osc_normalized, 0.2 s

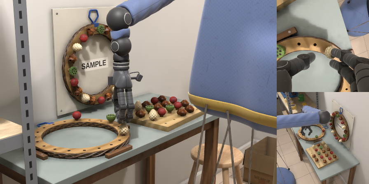R 566 8 91, -3 3 -100, -89 45 4, 35, tips 0 -29 177, 15 28 178, -15 28 178. Base. Camera -429 1027 546, 65 -72 -25, -75 -67 0

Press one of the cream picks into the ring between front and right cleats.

[0.012, -0.002, -0.050, 0.000, 0.000, 0.000, 0.54, 0.000, 0.000, 0.000, 0.000, 0.000, 0.000, 0.000, 0.000, 0.000, 0.000, 0.000, 0.000]
